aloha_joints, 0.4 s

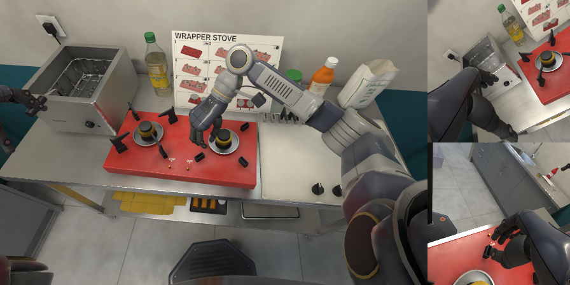R joints 26 65 -71 78 101 -91 -66, 421 -23 177, -12 2 -99, -46 89 7, 13, tips 15 33 124, 24 61 125, 6 61 125, -10 40 66, -21 39 59. L joints 86 73 -56 108 80 -89 2, 423 386 310, 0 -1 -100, -98 20 0, 96, tips 15 12 123, 21 -106 124, 4 -106 125, -13 -107 122, -28 -104 102. Torso joints 718. Base. Head -7 57. Camera 104 -1 665, 53 -7 -84, -12 -99 1
[1.502, 1.273, -0.985, 1.883, 1.399, -1.561, 0.036, 1.00, 0.015, 0.012, 0.123, 0.021, -0.106, 0.124, 0.004, -0.106, 0.125, -0.013, -0.107, 0.122, -0.028, -0.104, 0.102, 0.453, 1.130, -1.241, 1.364, 1.771, -1.597, -1.147, 0.13, 0.015, 0.033, 0.124, 0.024, 0.061, 0.125, 0.006, 0.061, 0.125, -0.010, 0.040, 0.066, -0.021, 0.039, 0.059, 0.718, 0.000, 0.000, 0.000, -0.120, 0.999]

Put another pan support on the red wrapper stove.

[1.503, 1.273, -0.985, 1.882, 1.399, -1.560, 0.033, 1.00, 0.015, 0.012, 0.123, 0.021, -0.106, 0.124, 0.004, -0.106, 0.125, -0.013, -0.107, 0.122, -0.028, -0.104, 0.102, 0.452, 1.130, -1.241, 1.363, 1.771, -1.596, -1.146, 0.13, 0.015, 0.033, 0.124, 0.024, 0.061, 0.125, 0.006, 0.061, 0.125, -0.010, 0.040, 0.065, -0.021, 0.040, 0.059, 0.718, 0.000, -0.001, -0.001, -0.120, 0.999]
